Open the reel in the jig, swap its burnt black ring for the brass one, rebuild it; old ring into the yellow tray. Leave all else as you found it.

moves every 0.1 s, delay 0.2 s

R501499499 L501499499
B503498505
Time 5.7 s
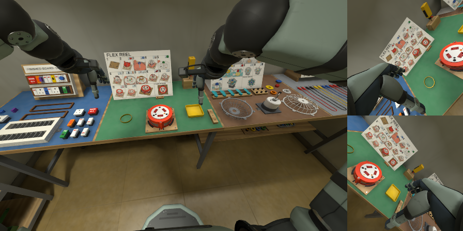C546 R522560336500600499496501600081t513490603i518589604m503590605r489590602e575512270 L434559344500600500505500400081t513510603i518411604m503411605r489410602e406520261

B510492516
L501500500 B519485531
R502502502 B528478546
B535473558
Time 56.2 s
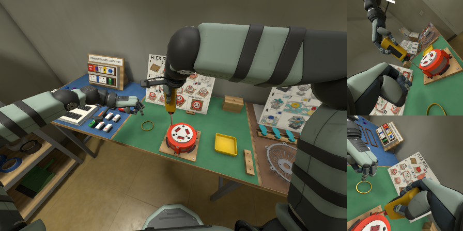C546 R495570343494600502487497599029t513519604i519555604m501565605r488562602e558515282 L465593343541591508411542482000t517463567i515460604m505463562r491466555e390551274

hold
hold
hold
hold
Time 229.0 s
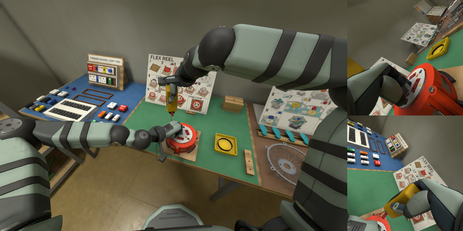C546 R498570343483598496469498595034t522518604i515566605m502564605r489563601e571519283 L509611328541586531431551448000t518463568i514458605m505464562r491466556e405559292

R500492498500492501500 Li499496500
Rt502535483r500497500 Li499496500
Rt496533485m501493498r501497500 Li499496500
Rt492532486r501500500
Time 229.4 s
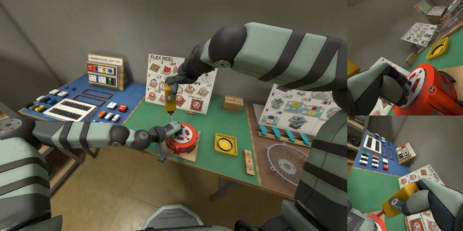C546 R498568343483598494453497588029t533522602i513566605m502561604r489559601e575521284 L509611328541586531431551448000t518463568i514458605m505464562r491466556e405559292

R502502501499500500500t491532486r501502501 Li499497500
Rt490533486m501494498r500504501 Li499497500
R503494501t490533486i504477495r500501500 Li499497500
R506485502500501500500t489533486r500499500 Li499497500
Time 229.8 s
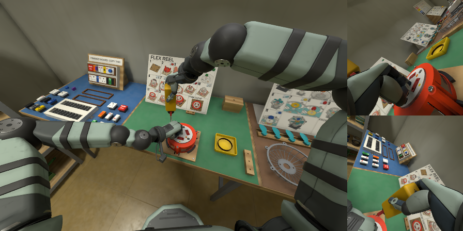C546 R498569343483598494453498588029t533522603i513566605m502560604r490559602e575521284 L509611328541586531431551448000t518463568i514457605m505464562r491466556e405560292

R517483507500502500500i503476494r500497499
R533490516501505500500t490534485m501492497r500498500
R545496522501507499500t491535484m501491497r501499500
R548498524501507499500
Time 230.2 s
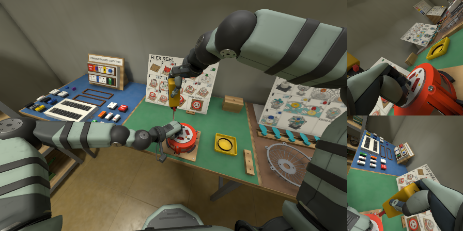C546 R503564345483598494456498590032t528520604i515567605m502562605r489559602e575520283 L509611328541586531431551448000t518463568i514457605m505464562r491466556e405560292

R547499523501506500500t491535484r501499500e518509500 Li499497500
R547499523501507500500
R547499523501507500500 L501504501i499497500
R547497523501507500500t493536484r500495499 L500498500
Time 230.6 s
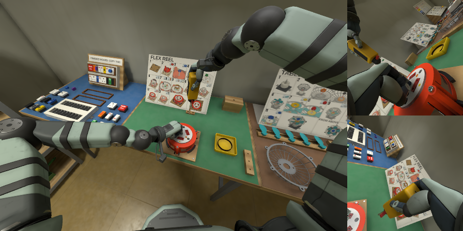C546 R523563355483599497465497594033t525520604i514567605m501563605r490560602e583523281 L509611328541586531431551448000t518463568i514458605m505464562r491466556e405560292

R546497523501507499500 L501490500i499496500
R545497522501507499500 L501481500500500500500i499496500
R545497521502507500500 L494475500500502500500i500499500
R546497521502507500500 L482475503500505501500i500501500
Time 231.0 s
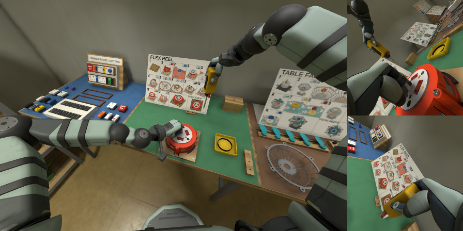C546 R544563365484599500475496597034t522519604i514566605m501564605r489561602e587525279 L509608328540587530431550448000t518463568i514458605m505464562r491466556e405557291

R545498521501507499500 L470479509500508501500i500501500
R543498522501507499500t494536483 L460486513499511502500
R544498523501507499500 L454490514499512502500e474508476
R545498523501507500500 L454491514499513502500e479509480
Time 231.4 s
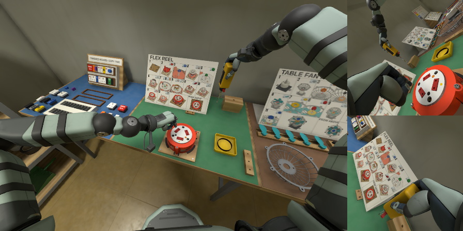C546 R564563375484599503486494599034t522519604i514566605m501564605r489561602e587527282 L500599331541587526426549454000t518463568i514459605m505464562r491466556e398552285

R546500522501507500500 L455491513499513502500
R547500523502507500500 L456491513499513503500
R540502519502506500500 L456491513499512503500
R530507513501505499500t495537483i502477494r501493498 L455491514498512502500
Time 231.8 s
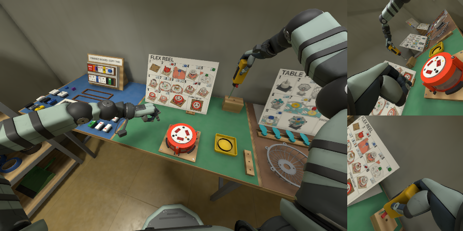C546 R585563385485599506495493600034t520518604i515566605m501564605r489562602e582531290 L481595337542589517417546468000t518463568i514459605m505464562r491466556e389555275

R518510507501503499500 L466493510499510502500
R508509501e500513506 L484496503
R503505497501501500500
R500502496
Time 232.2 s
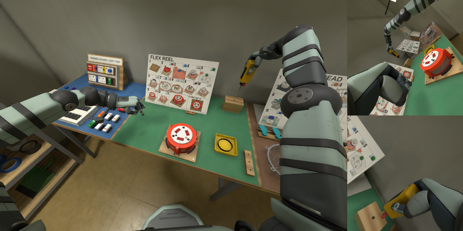C546 R596567391486599508501492600034t519518604i515566605m501564605r489562602e577542299 L465592343541591509411542481000t518463568i514459605m505464562r491466556e388553272

R499500497
hold
hold
hold
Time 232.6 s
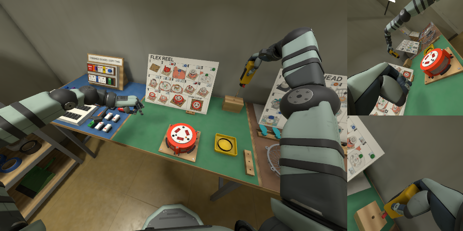C546 R596568391486599508501492600035t519518604i515566605m501564605r489562602e577543299 L465592343541591509411542481000t518463568i514459605m505464562r491466556e388553273

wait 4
L501500498
hold
hold
hold
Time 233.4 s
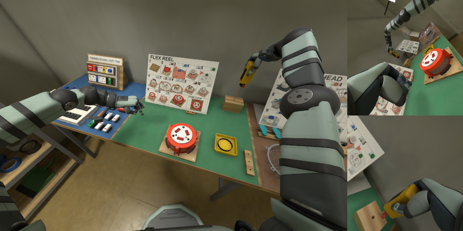C546 R596568391486599508501492600035t519518604i515566605m501564605r489562602e577543299 L465592342541591509411542481000t518463568i514459605m505464562r491466556e388553273

R497498496498506500500
R495498495497511501500
R494497495497512501500 L499499499
R495498494496510501500t497538483m502489497r500493498
R497498495497507500500
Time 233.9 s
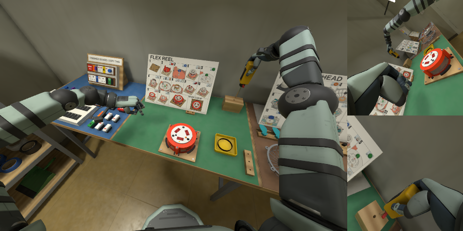C546 R596568391486599507510494599035t519518604i515566605m501564605r489562602e575542299 L465592342541591509411542481000t518463568i514459605m505464562r491466556e388553273

R498499496499504500500
R499499497
hold
hold
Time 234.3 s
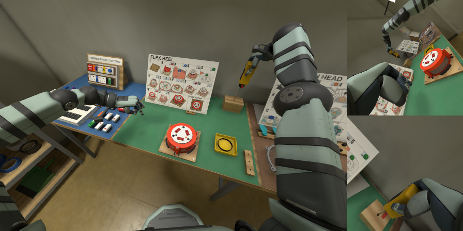C546 R594568390486599505521498598035t519518604i515566605m502564605r489562602e572542300 L465592343541591509411542481000t518463568i514459605m505464562r491466556e388553273

hold
hold
R499503497
R499507496t498538483i502477495
R500509496
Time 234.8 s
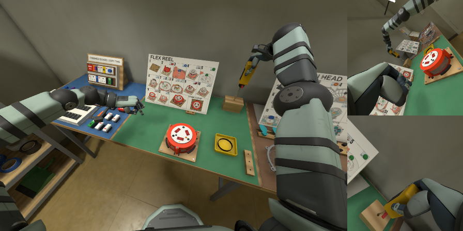C546 R594568390486599505521498598035t519518604i515566605m502564605r489562602e572542300 L465592343541591509411542481000t518463568i514459605m505464562r491466556e388553273

R500508497
R499505497e498505503
hold
hold
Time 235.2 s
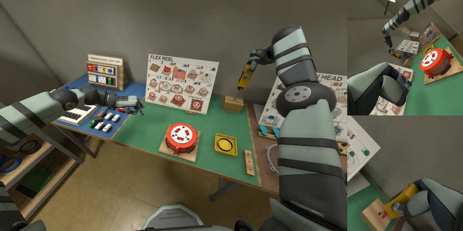C546 R594571390485599505521498598035t519518604i517566605m502564605r489562602e574542300 L465592343541591509411542481000t518463568i514459605m505464562r491466556e388553273

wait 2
Rt499538482r500493499
R499498496
R498498495
hold
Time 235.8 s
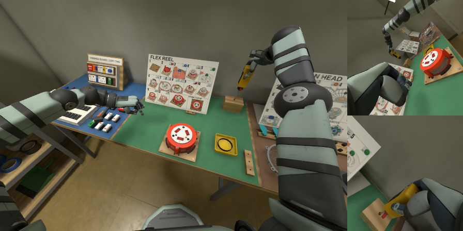C546 R594572390486599505521498598035t520518604i517566605m502565605r489563602e573542300 L465592343541591509411542481000t518463568i514459605m505464562r491466556e388553273

R499499495
hold
hold
R499513497
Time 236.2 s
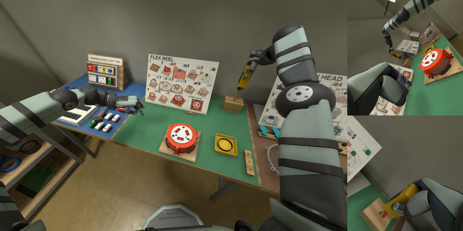C546 R594572389486599505521498598035t520518604i517566605m502565605r489562602e573542300 L465592343541591509411542481000t518463568i514459605m505464562r491466556e388553273

R499526498
R500528497
R500522496
R500512496
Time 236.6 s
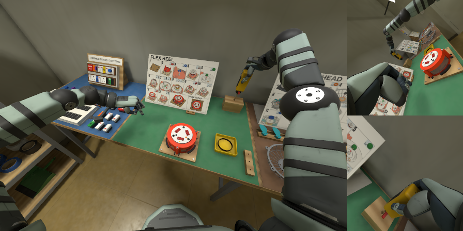C546 R594579390486599505521498598035t520518604i517566605m502565605r489562602e577543299 L465592343541591509411542481000t518463568i514459605m505464562r491466556e388553273

R499505496t500537483
hold
hold
hold
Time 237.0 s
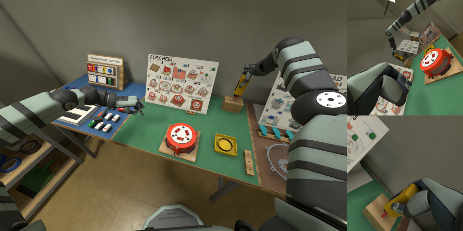C546 R594585389486599505521498598035t521518604i517566605m503564605r489562602e584545297 L465592343541591509411542481000t518463568i514459605m505464562r491466556e388553273

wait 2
R498498497
Re500496498
Re502493495
Re501492495
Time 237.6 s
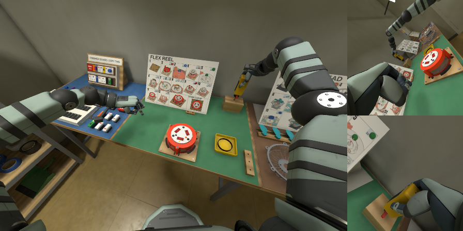C546 R594585389486599505521498598035t521518604i517566605m503564605r489562602e584545297 L465592343541591509411542481000t518463568i514459605m505464562r491466556e388553273

Re499493497
Re498493497
R499499498t498520494i500488498m500494498r500496499
R499499497t499500500i500499500m500499500r500499500
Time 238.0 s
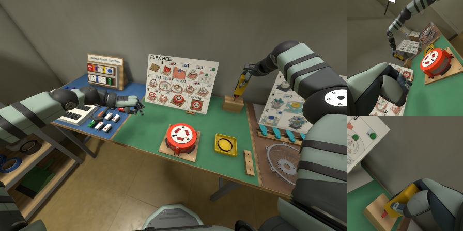C546 R594585389486599505521498598035t521518604i517566605m503564605r489562602e586541294 L465592343541591509411542481000t518463568i514459605m505464562r491466556e388553273

Rt500499500i500501500m500501500r500501500e497498501
hold
Rt500501500i500501500m500501500r500501500
Rt500500499i500501500m500501500r500501500
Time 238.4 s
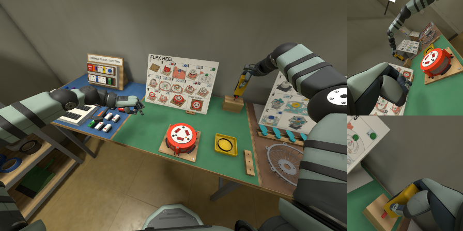C546 R594585389486599505521498598039t521515605i516568605m502566605r489563602e586539292 L465592343541591509411542481000t518463568i514459605m505464562r491466556e388553273

Rt500496499i500505500m500505500r500505500
Rt496490500i501509500m501509500r500509500
Rt494488500i501511500m501511500r501510500
Rt493489501i501510500m501510500r501510500
Rt495491500i501508500m500509500r501509500
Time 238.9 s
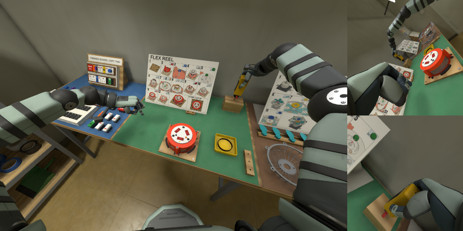C546 R594585389485599505521498598048t520512604i516573605m502571605r489568602e586539293 L465592343541591509411542481000t518463568i514459605m505464562r491466556e388553273

Ri501504500m500505500
Ri501500500m500501500
Rt499499500i500498500
Ri500498500m500498500
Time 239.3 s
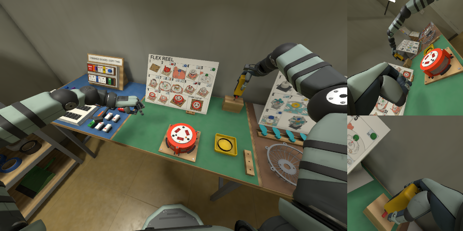C546 R594585389485599505521498598071t514500604i518585605m503582605r490580603e586539293 L465592343541591509411542481000t518463568i514459605m505464562r491466556e388553273

Ri500498500m500498500
Ri500497500
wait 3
R500489498
R500472498
R499459497
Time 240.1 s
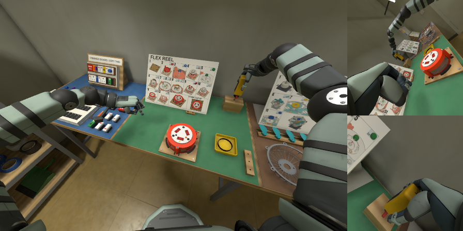C546 R594585389485599505521499598069t513499604i518580606m503580605r490581603e586539293 L465592343541591509411542481000t518463568i514459605m505464562r491466556e388553273

R498456495
R497462485500501500500
R495473468
R494482454500500500500
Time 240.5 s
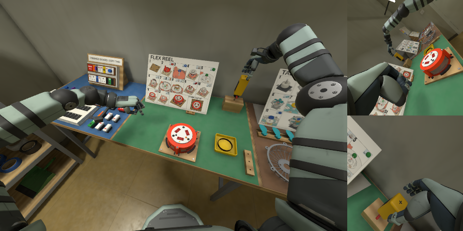C546 R594568388486599505521498598069t513499604i518580606m503580605r490581603e578536295 L465592343541591509411542481000t518463568i514459605m505464562r491466556e388553273

R493487447500499499500e537482455
R491491446e535491457
R490493448e531496459
R492494458
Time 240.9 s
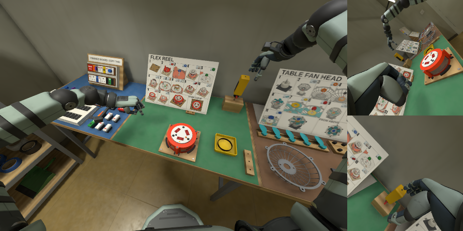C546 R590560369486599505522498598069t513499604i518580606m503580605r490581603e589525278 L465592343541591509411542481000t518463568i514459605m505464562r491466556e388553273

R496496478
hold
hold
hold
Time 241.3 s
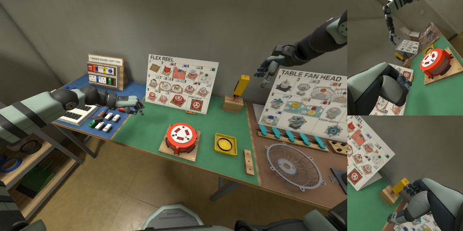C546 R588558356486599505522498598069t513499604i518580606m503580605r490581603e599524264 L465592343541591509411542481000t518463568i514459605m505464562r491466556e388553274

hold
hold
R500499499
hold
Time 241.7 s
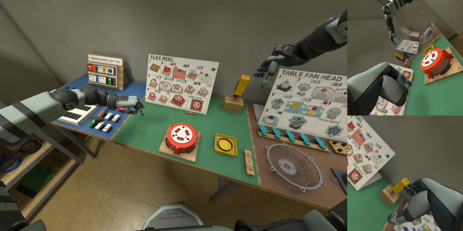C546 R588559356486599505521499598069t513499604i518580606m503580605r490581603e599524264 L465592343541591509411542481000t518463568i514459605m505464562r491466556e388553273

hold
hold
hold
hold
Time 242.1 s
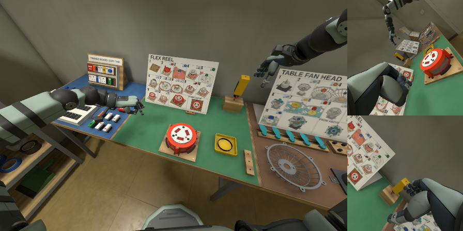C546 R588559356486599504521499598069t513499604i518580606m503580605r490581603e599524264 L465592343541591509411542481000t518463568i514459605m505464562r491466556e388553273

hold
hold
hold
hold
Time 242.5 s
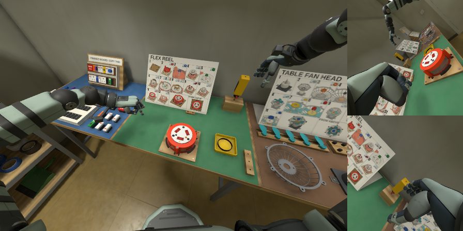C546 R588559356486599504521499598069t513499604i518580606m503580605r490581603e599524264 L465592343541591509411542481000t518463568i514459605m505464562r491466556e388553273

hold
hold
hold
hold
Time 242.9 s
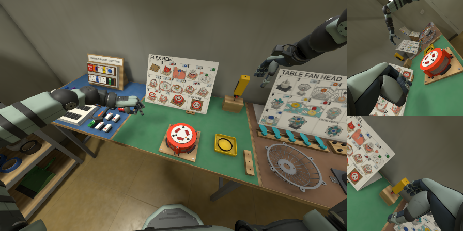C546 R588559356486599504521499598069t513499604i518580606m503580605r490581603e599524264 L465592343541591509411542481000t518463568i514459605m505464562r491466556e388553273

done
